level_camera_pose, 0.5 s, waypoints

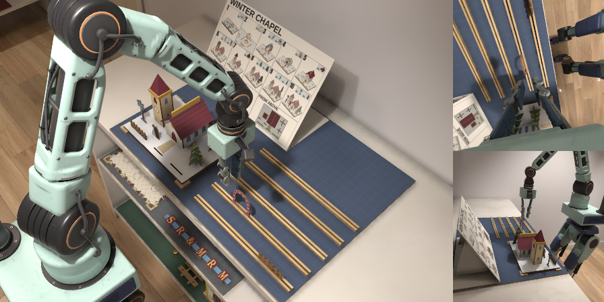R 10 951 712, 0 100 0, -75 0 -66, 22. Base. Camera 1914, 0 77 64, 100 0 0
R502738428500600500425500434022 B500500500

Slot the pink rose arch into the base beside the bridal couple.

R509741422500600500425500434022
